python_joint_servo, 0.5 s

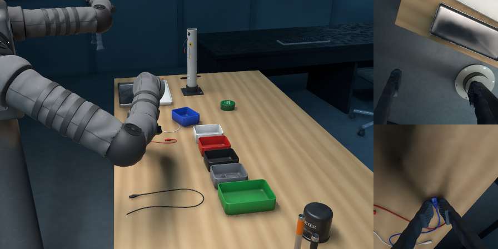R joints 55 34 -72 108 104 -96 -12, 431 -43 23, -11 32 -94, -95 -32 0, 10. L joints 86 3 76 87 47 131 44, 441 615 226, 0 0 -100, 0 -100 0, 124. Camera 139 -1207 656, 34 84 -42, 92 -38 -1
right.servo_j([0.955, 0.593, -1.252, 1.882, 1.817, -1.684, -0.210])
right.gripper.move(0.010)
left.servo_j([1.504, 0.055, 1.330, 1.515, 0.827, 2.278, 0.763])
left.gripper.move(0.124)

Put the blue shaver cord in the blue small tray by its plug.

right.servo_j([1.229, 0.563, -1.243, 1.979, 2.065, -1.842, -0.022])
right.gripper.move(0.008)
